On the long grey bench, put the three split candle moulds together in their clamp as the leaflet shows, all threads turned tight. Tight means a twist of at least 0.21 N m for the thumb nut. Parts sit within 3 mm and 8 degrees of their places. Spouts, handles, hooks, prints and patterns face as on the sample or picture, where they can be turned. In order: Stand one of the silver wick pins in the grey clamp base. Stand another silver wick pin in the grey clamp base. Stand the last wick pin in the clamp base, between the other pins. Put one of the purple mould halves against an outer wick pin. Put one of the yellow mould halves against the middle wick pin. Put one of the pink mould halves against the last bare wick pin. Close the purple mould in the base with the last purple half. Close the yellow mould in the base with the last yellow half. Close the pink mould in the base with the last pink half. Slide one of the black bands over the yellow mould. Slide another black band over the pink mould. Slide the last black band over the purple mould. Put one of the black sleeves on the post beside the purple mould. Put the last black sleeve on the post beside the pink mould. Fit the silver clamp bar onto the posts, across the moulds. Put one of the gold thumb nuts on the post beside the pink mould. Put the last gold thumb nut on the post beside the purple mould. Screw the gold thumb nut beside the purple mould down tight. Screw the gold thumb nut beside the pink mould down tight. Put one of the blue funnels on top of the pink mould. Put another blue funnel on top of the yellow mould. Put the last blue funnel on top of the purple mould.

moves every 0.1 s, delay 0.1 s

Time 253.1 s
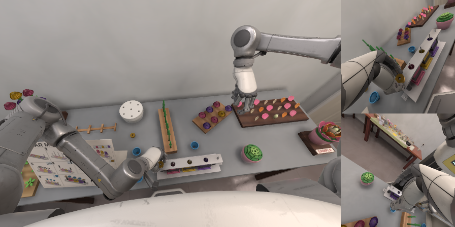C556 R570616342500600500511500401058t513514634i526588636m507588635r489544571e627552317 L489672296514599495459501409027t514474634i526432635m507430636r489454560e396595310 E494555

Lt499505500i500495500m500495500r500500501
Lt499507500i500489500m500490500r500502505
Li500489500m500490500r500503507
Lt500502500r500503507
Lt500499500r500501506
Lr500500504
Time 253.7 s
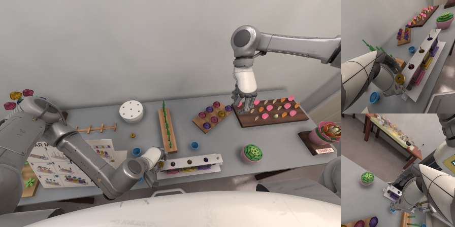C556 R570616342500600500511500401058t513514634i526588636m507588635r489544571e627552317 L489672296514599495459501409045t513481634i526420635m507419636r489457567e396595310 E494555

hold
Lr500500502
Lr500500501
hold
L500496499
L500491499e501492505
L500484498501500502500e505489509
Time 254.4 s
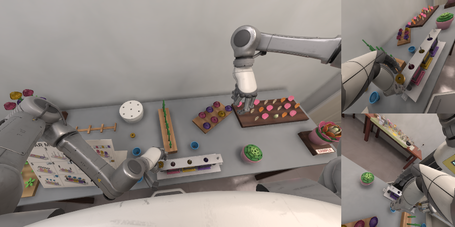C556 R570616342500600500511500401058t513514634i526588636m507588635r489544571e627552317 L489671296514599495459501409044t514479634i526419635m507419636r489457571e396595310 E494555

L500477497502500505500e512489512
L501479497503500508500
L500490497503500510500
L500497497503500509500
hold
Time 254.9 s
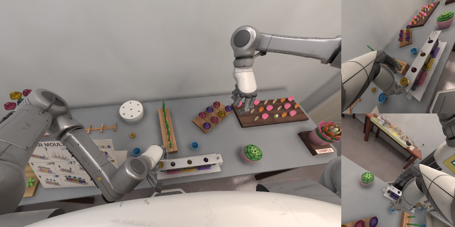C556 R570617342500600500511500401058t513514634i526588636m507588635r489544571e627552317 L489663295504600498459500409044t514479634i526419635m507419636r489457571e403592316 E494555

hold
hold
hold
hold
hold
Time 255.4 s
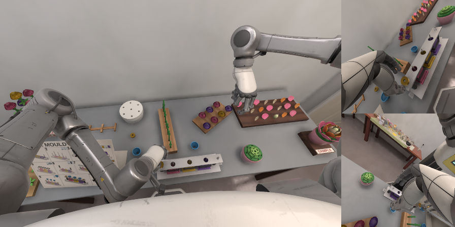C556 R570617342500600500511500401058t513514634i526588636m507588635r489544571e627552317 L489663295500600500460500409044t514479634i526419635m507419636r489457571e406593316 E494555

L499500498
hold
hold
L499500499
hold
L499505500t500497500i500503500m500504499
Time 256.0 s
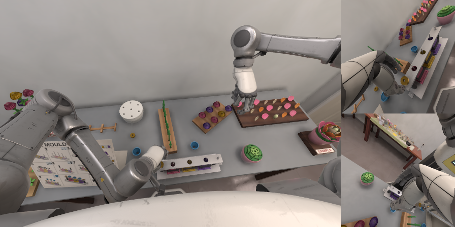C556 R570617342500600500511500401058t513514634i526588636m507588635r489544571e627552317 L489663295500600500460500409044t514479634i526419635m507419636r489457571e406593316 E494555

L499513500t500496500i500501500m500503499
L499518500t501487498i499505499m499507498r500499498
L500519499t500499500i500501500m500501500r500499500e492514489
L499514499t500495499i500503500m500503500r500500499e490514487
L499506499t499505501i500499501m500498501r500501501
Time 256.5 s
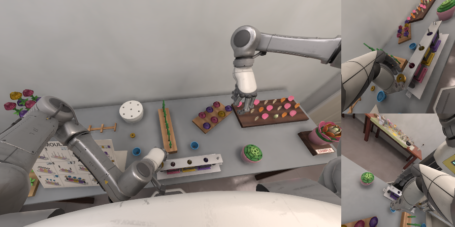C556 R570617342500600500511500401058t513514634i526588636m507588635r489544571e627552316 L489671295500600499460499409033t515472633i525423635m507424634r489456570e404598313 E494555

L499501499
Lr500500501
hold
Lt499504500i500497500m500496500
hold
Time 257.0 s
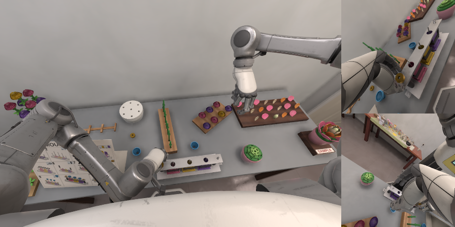C556 R570617342500600500511500401058t513514634i526588636m507588635r489544571e627552316 L489672295500600500459500409037t514476634i525422635m507422635r489457571e403600311 E494555

hold
hold
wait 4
L499496499
L499491499
L497484501500502500500
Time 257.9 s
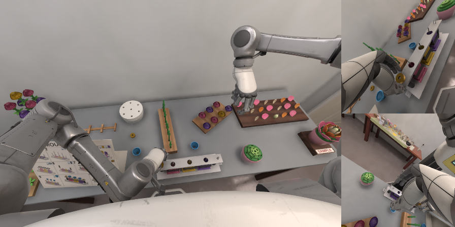C556 R570617342500600500511500401058t513514634i526588636m507588635r489544571e627552317 L489671295500600500460500409044t514479634i525419635m507419635r489456571e403600311 E494555

L493477505500505500500
L485478515500512500500e477455511
L475484525500520500500e464435508
L468490533500525499500e456426499
L465495535500527499500
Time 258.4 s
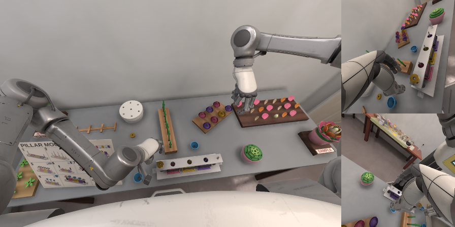C556 R570616342500600500511500401058t513514634i526588636m507588635r489544571e627552317 L481662304500600500440500420044t514479634i525419635m507419635r489456571e393582315 E494555

L465499535500528500500
L465502535499528500500
L465506536499527500500
L465509536499527500500
L465513536500527500500
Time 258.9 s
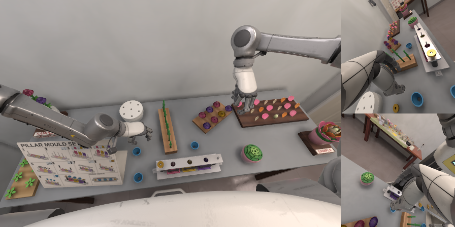C556 R570616342500600500511500401058t513514634i526588636m507588635r489544571e627552317 L464663323500600500409500459044t514479634i525419635m507419635r489456571e376556308 E494555

L464517535500527500500
L466522533499526500500
L469527531499524500500
L475533525500519500500
L483537516500513500500
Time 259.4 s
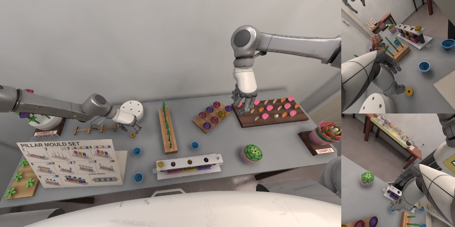C556 R570616342500600500511500401058t513514634i526588636m507588635r489544571e627552316 L446675341500600500400500506044t514479634i525419635m507419635r489456571e375563305 E494555

L491535508500508501500
L497526502
L500515499
hold
hold
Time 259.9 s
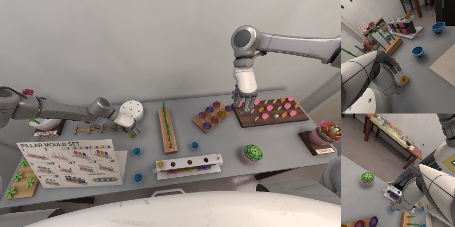C556 R570616342500600500511500401058t513514634i526588636m507588635r489544571e627552316 L443689345500600499401500516044t514479634i525419635m507419635r489456571e380577306 E494555

hold
hold
hold
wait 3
L500507499
L500515499
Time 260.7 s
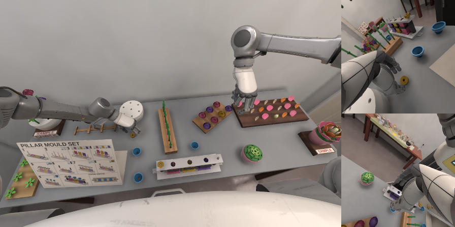C556 R570616342500600500511500401058t513514634i526588636m507588635r489544571e627552316 L443690345500600500401500515044t514479634i525419635m507419635r489456571e380577307 E494555

L500518499501500499500
L500516499
L500509499
hold
hold
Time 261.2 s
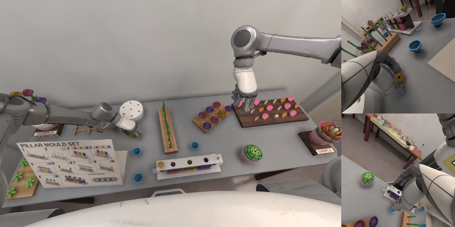C556 R570616342500600500511500401058t513514634i526588636m507588635r489544571e627552316 L443697345501600500401501516044t514479634i525419635m507419635r489456571e382584305 E494555

hold
Lt501496500i500504500m500503500
Lt501495500i500505500m500505500
Lt501495500i500505500
L500499499t501496500i500505500m500505500
Lt501497500i500505500m500505500
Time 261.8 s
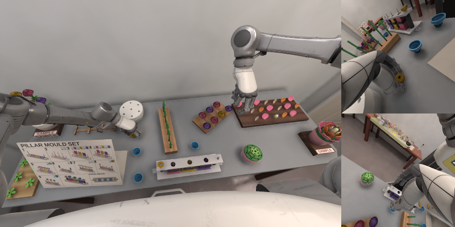C556 R570616342500600500511500401058t513514634i526588636m507588635r489544571e627552316 L443697345501600500401500515034t514474634i525424635m507423635r489456571e382584305 E494555

Lt500497500i500505500m500505500
Lt500497500i500505500m500505500
Lt501497500i500505500m500505500
Lt500501500i500501500m500505500
Lt500498499i500502499m500500499
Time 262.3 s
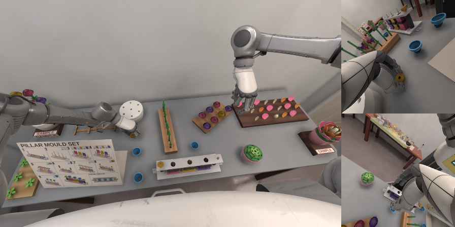C556 R570616342500600500511500401058t513514634i526588636m507588635r489544571e627552316 L443697345501600500401500516026t515472634i526431636m507430635r489456571e382584306 E494555

Lt501492499i500503499m500501499r500500498
Lt501488498i499505499m500502499r500500497
Lt501491498i499504499r500500497
Li499506499m500505499r500500497
Lt500492498r500500497
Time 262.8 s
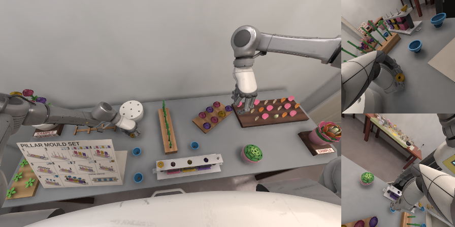C556 R570616342500600500511500401058t513514634i526588636m507588635r489544571e627552316 L443697345501600500401500516024t515470634i525431636m507430635r489456568e382584306 E494555

Lt501492498r500500497
Lt501491498r500500497
Lt501490498r500499497
L500495499t501490498r500499497
L500488499t501490498i499505498r500499497
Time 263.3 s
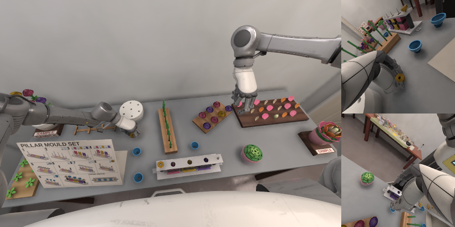C556 R570616342500600500511500401058t513514634i526588636m507588635r489544571e627552316 L443697345501600500401500515024t515471634i526432636m507431635r489456564e382584306 E494555

L500476499t501490498m500504498
L501464498t501490498r500499498
L506456497t501488497i499506498m500505498
L512452495t501488497r500498499
L520452492499499500500t501488497
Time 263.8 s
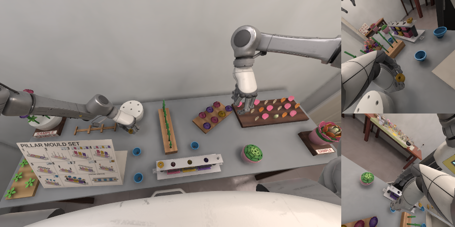C556 R570616342500600500511500401058t513514634i526588636m507588635r489544571e627552316 L445680344500600501401500515024t515471634i526432635m507431635r489454560e378572306 E494555

L527455489499498500500t501488497
L534460487499498500500t501488497
L539465485499498500500t501488497
L542470484500497499500t501488497
L544474483500497499500t501488497
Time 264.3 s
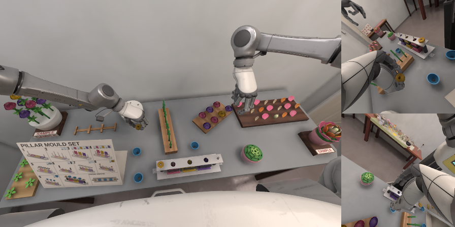C556 R570616342500600500511500401058t513514634i526588636m507588635r489544571e627552316 L462659338500600500401500512024t515471634i526431635m507431635r489453560e381553311 E494555

L546478482500497500500t501488497
L548482482500497500500t501488497
L549485481500497499500t501488497
L549487481500497499500t501488497
L549489481500497499500t501488497
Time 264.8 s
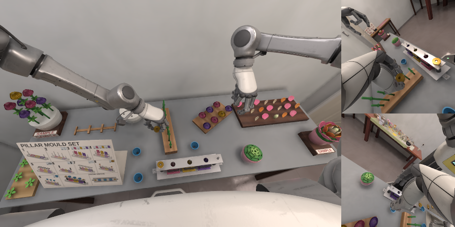C556 R570616342500600500511500401058t513514634i526588636m507588635r489544571e627552316 L487649329500600500400500506024t515471634i526431635m507431635r489453560e397541322 E494555

L550491480500497499500t501488497
L549494480500497500500t501488497
L549497481500497500500t501488497
L550499481500497499500t501488498
L550500481501496499500t501488498e555501506
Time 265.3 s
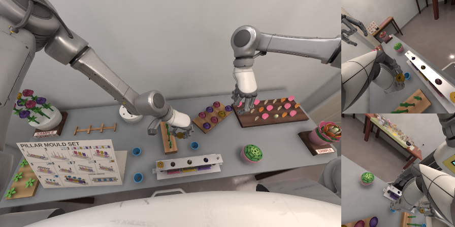C556 R570617342500600500511500401058t513514634i526588636m507588635r489544571e627552316 L514646319500600500400500500024t515471634i526431635m507431635r489453560e425536331 E494555

L549502481501496499500t501488497e558502502
L549505480500497499500t501488497
L549508481500497499500t501488497
L548512482501497499500t501489497
L544515483501497499500t501489497
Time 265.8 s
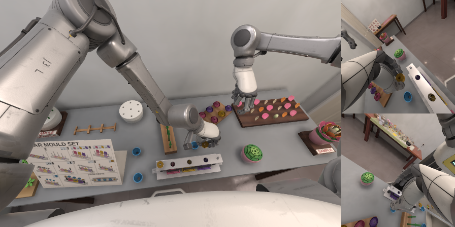C556 R569616342500600500511500401058t513514634i526588636m507588635r489544571e626552316 L541649310500600500400500493023t515470634i526431635m507431635r489453560e455537332 E494555

L538518485501498499500t501488497
L529522488501498499500t501488497
L519525492t501488497e511537497
L509525495500499499500t501488497e496543501
L502522498t501488497e491539501
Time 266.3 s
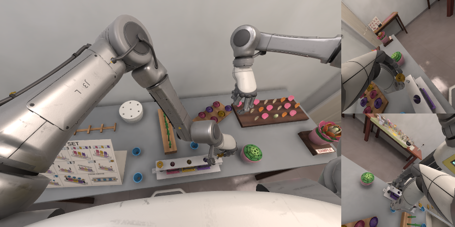C556 R569616342500600500511500401058t513514634i526588636m507588635r489544571e626552317 L557662304500600500401500490023t515471634i526431635m507431635r489453560e473549328 E494555

L499515500t501488497e493527500
L499506499t501488497
Lt501488497
Lt501488497
Lt501488497
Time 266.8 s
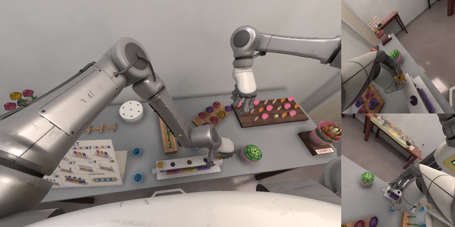C556 R569617342500600500511500401058t513514634i526588636m507588635r489544571e626552316 L558668304500600500401501489023t515471634i526431635m507431635r489453560e471561328 E494555

Lt501488497
Lt501488497
L497499499t501488497
Lt501488497
Lt501488497
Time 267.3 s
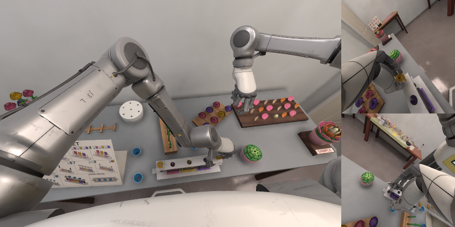C556 R569617342500600500511500401058t513514634i526588636m507588635r489544571e626552316 L558668304501600500401501489023t515471634i526431635m507431635r489453560e470561328 E494555

Lt501488497
Lt501488497
Lt501488497
L500501499501500500500t501488497
L501504499502500500500t501488497e500509499
L501505498t501488497e499511499
L500505498t501488497e498512499
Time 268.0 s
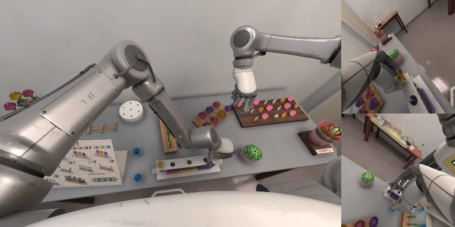C556 R569617342500600500511500401058t513514634i526588636m507588635r489544571e626552317 L558669304500600502401501489023t515471634i526431635m507431635r489453560e470562328 E494555

L499506499t501488497e496514499
L498507499t501488497e496514499
L498505499t501488497e498510499
L499501499t501488497e498503500
Lt501489497m499506498
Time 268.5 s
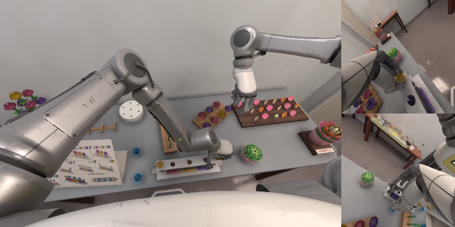C556 R569617342500600500511500401058t513514634i526588636m507588635r489544571e626552316 L558672304501600502401501489023t515470634i526431635m507431635r489453560e469568328 E494555

Lt501489497
Lt501488497
Lt501488497i500505499
Lt501488497
L500500499t501488497
Lt501488498
Lt501488497i499505499
Lt501488497m500505498
Lt501488497
Rt501504500i500496500m500497500 Lt500494499i499502499m500503499
Rt501505500i500495500m500495500 Lt500500501i501500500m500500501e498503500
Rt501505500i500495500m500495500 Lt500501500i500499500m500499500
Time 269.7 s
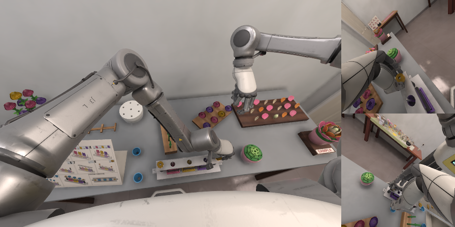C556 R569617342500600500511500401055t513516634i526586636m507586635r489544571e626552317 L559672304501600502401501489024t515471634i526432635m506431635r489453560e469568328 E494555

Rt501504500i500496500m500496500 Li500499500m500499500
Rt500506499i499496499m500497499r500500499 Lt500500499i500498500m500499499
Rt500499500i500498500m500499500r499500500 L499499499t500501500i500498500m500498500
Rt500501500i500498500m500499500r499500500 Lt499504500i500495500m500495500
Rt500508499i500495499m500495499r500500498 Lt499507500i500491500m500492500r500502505
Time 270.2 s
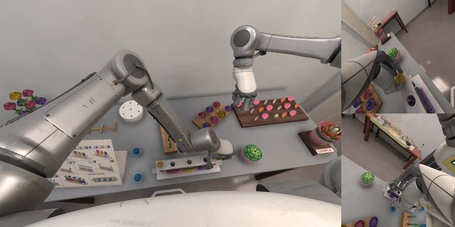C556 R569616342500600500511500401044t514521634i526580635m507581635r489544571e626552316 L559672304501600502401501489028t515474634i526429636m506429635r489453560e468569328 E494555

Rt500500501i500501500m500499500r501500500 Lt499505500
Lt500501500i499495500r500501506
Rt499495501m500503501 Li499499500r500501506
Lr500501505
Lr500502504e498503500
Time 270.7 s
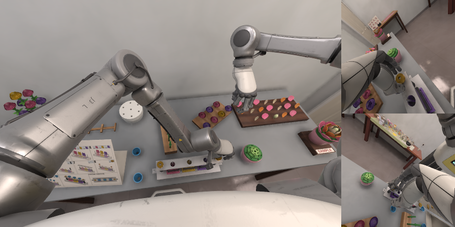C556 R569616342500600500511500401044t514521635i526581635m507580635r490544571e626552317 L559672304501600502401501489040t514478634i526421636m506421635r489455568e468569328 E494555

Lr500501502e496505500
Le496506500
Le496505500
L499496498e497504500
L499491498e497499501
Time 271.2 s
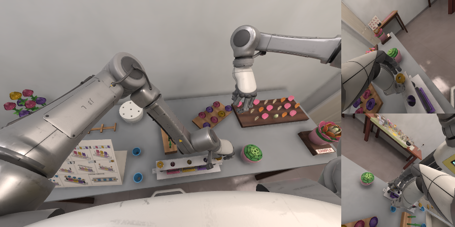C556 R569616342500600500511500401045t514520634i526581635m507581635r490544571e626552316 L559672304501600502401501489040t514477634i525421636m506421635r489457571e466571328 E494555

L497482499e495487504
L495471502500498500500e495476506
R498501496500498500500 L487465506500494500500
R497506492500493500500 L474464512500488500500
R495513487500486500500 L464466518500484500500
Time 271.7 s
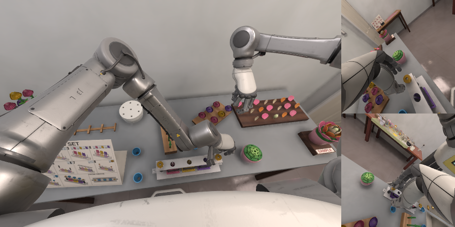C556 R569617341500600500513500401045t514520634i526581635m507581635r490544571e626552317 L555659306501600502401501483040t514477634i525421636m506421635r489457571e462563330 E494555

R493519482501479500500e492499508 L459468521500482500500e463474507
R493523478501475500500e490497510 L457471522499481500500
R493524476500473499500e490504510 L456472522499480501500
R493525475500473499500e488511511 L456474522500479501500
R494525476500473500500e486512511 L457475522500479501500
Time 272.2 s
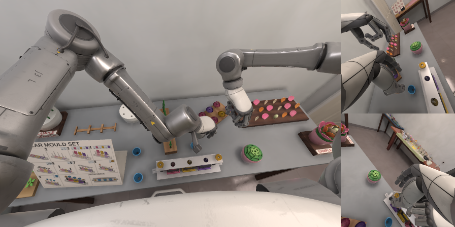C556 R566629331500600501553500415045t514520634i526581635m507581635r490544571e623553320 L533642318500600501413501450040t514477634i525421636m506421635r489457571e441549333 E494555

R493525476499473500500e483505514 L456475522500480500500
R493526475500473500500e482507514 L455475523500480500500
R492527475500472500500e480513514 L454477524500479501500
R492526476500472500500e481519512 L454477524500479501500
R493527476500473500500e479523511 L454478523500479501500
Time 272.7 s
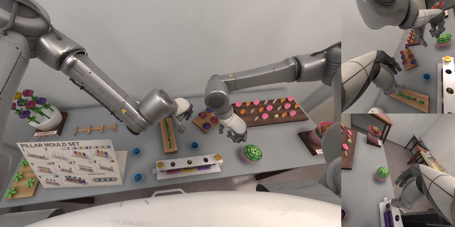C556 R563644319500600501588501453045t514520634i526581635m507581635r490544571e615558327 L510630330500600501438501422040t514477634i525421636m506421635r489457571e420538330 E494555

R493528475500473499500 L454478524500478501500
R493527476500474499500e471520514 L454478524500478501500
R493526478500475500500e468514515 L454478524500479500500
R494523482500479500500e472514511 L453479524500479500500
R496518487500486500500e481514505 L453480524500478501500
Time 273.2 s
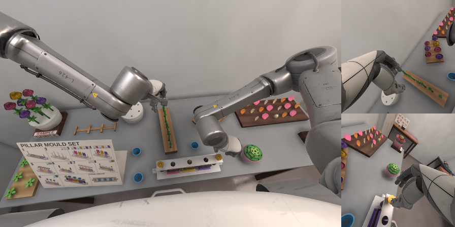C556 R560659307500600501600500500045t514520634i526581635m507581635r490544571e601569334 L486618344500600500472500404040t514477634i525421636m506421635r489457571e401527322 E494555

R498511492500492500500 L454480524500478501500
L455480524500478501500e481483481
R500500498 L456482524501479500500e484485482
L457484523501480501500
L463488519500483501500
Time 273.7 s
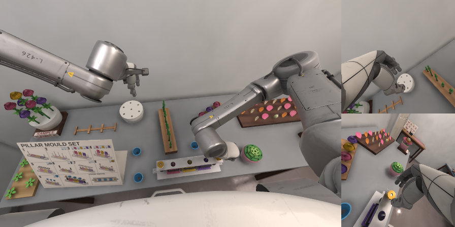C556 R559664304500600500599500511045t514520634i526581635m507581635r490544571e596574335 L462608357501600500512500401040t514477634i525421636m506421635r489457571e388517311 E494555

L473494514500487500500
L485499508500493500500
L494500503500497501500
hold
L501499498
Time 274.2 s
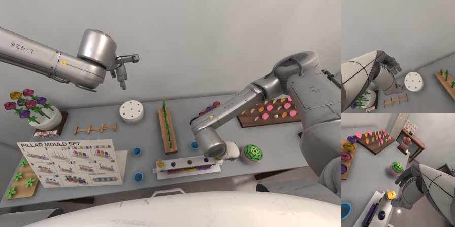C556 R559664304500600500599500510045t514520634i526581635m507581635r490544571e596574335 L452606362500600499528499404040t514477634i525421636m506421635r489457571e385515306 E494555

hold
hold
hold
L501499499
hold
hold
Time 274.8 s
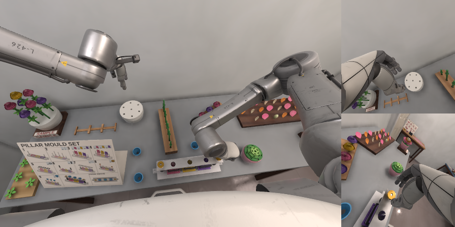C556 R559664304500600500599500510045t514520634i526581635m507581635r490544571e596574335 L452606362500600500528500404040t514477634i525421636m506421635r489457571e385515307 E494555

hold
R500509498t501503500i500497500m500497500
R499518498t501507499
R499520499500500499500t501503500i500499500m500499500
R500516499t500503500i500499500m500499500
R500509499t500499500
